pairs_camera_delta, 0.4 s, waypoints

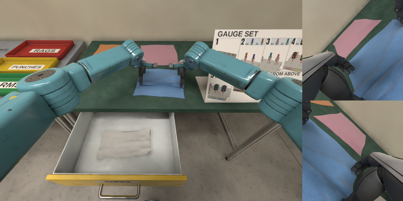R 154 -115 676, 0 65 76, 7 -76 65, 79, tips 15 0 124, 21 94 126, 4 94 126. L -48 -127 687, 0 65 76, -7 76 -64, 79, tips 15 0 125, 21 -94 126, 4 -94 126. Base. Head 0 49. Camera 1310, 0 -66 -75

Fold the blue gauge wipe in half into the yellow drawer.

R: position x=+0 y=-1 z=-4 grip=+1 thumb thumb_x=+0 thumb_y=+0 thumb_z=+0 index index_x=+0 index_y=+0 index_z=+0 middle middle_x=+0 middle_y=+1 middle_z=+0 | L: position x=+0 y=-2 z=-2 grip=+1 thumb thumb_x=+0 thumb_y=+1 thumb_z=+0 index index_x=+0 index_y=+0 index_z=+0 middle middle_x=+0 middle_y=-1 middle_z=+0 | base forward=+0 left=+0 turn_left=+0.0
